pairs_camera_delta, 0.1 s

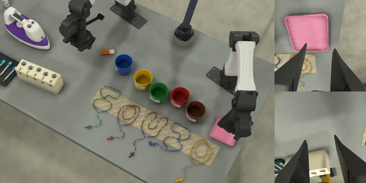R -232 -210 2038, -10 64 76, 83 47 -28, 52. L 408 131 1849, -4 50 87, 72 61 -32, 50. Camera 2630, -2 -50 -87

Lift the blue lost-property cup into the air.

R: position x=+22 y=+3 z=-1 rotation rx=-5.7 ry=-5.2 rz=-1.1 grip=-7 | L: position x=-42 y=+8 z=+4 rotation rx=-1.7 ry=-0.7 rz=+0.4 grip=-8
